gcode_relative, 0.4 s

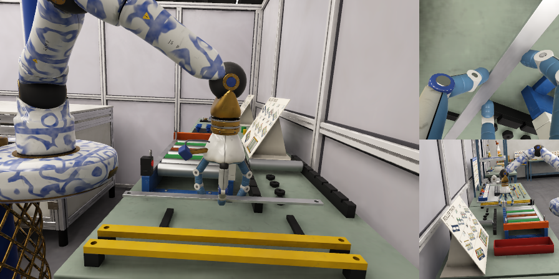R 549 -143 55, 0 6 -100, -1 100 6, 55, tips 0 -9 145, 43 23 147, -43 22 147. Base. Camera 535 -666 286, -3 98 -19, 100 4 4

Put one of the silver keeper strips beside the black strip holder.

G91 G1 X0.4 Y0.3 Z-14.4 A0.0 B0.0 C0.0 S40.5
